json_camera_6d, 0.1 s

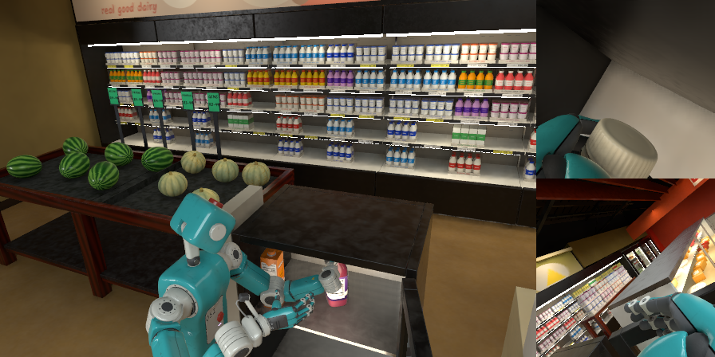R 56 252 880, 37 -44 82, 91 1 -41, 63, tips 10 -8 81, 14 69 82, 3 70 83, -8 70 80, -19 69 68. L 256 256 1450, 75 -29 59, 66 35 -66, 6, tips 11 -19 80, 17 -40 81, 3 -30 79, -8 -37 78, -17 -50 71. Camera 1030, -6 -93 -37
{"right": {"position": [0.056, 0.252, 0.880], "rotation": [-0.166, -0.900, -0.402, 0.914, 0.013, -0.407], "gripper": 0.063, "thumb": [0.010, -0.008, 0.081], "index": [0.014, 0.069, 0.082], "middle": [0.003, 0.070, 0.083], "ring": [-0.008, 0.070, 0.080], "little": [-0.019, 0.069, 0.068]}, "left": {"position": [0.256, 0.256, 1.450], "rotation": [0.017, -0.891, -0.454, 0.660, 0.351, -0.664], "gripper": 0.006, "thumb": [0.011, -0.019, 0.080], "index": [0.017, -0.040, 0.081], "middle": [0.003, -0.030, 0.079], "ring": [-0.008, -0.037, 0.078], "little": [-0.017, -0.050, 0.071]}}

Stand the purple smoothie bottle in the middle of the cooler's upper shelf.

{"right": {"position": [0.056, 0.253, 0.880], "rotation": [-0.168, -0.900, -0.403, 0.913, 0.012, -0.407], "gripper": 0.063, "thumb": [0.010, -0.008, 0.081], "index": [0.014, 0.069, 0.082], "middle": [0.003, 0.070, 0.083], "ring": [-0.008, 0.070, 0.080], "little": [-0.019, 0.069, 0.068]}, "left": {"position": [0.259, 0.246, 1.478], "rotation": [0.025, -0.894, -0.447, 0.716, 0.328, -0.616], "gripper": 0.000, "thumb": [0.017, -0.055, 0.057], "index": [0.013, -0.025, 0.075], "middle": [0.003, -0.024, 0.075], "ring": [-0.007, -0.030, 0.074], "little": [-0.019, -0.044, 0.071]}}
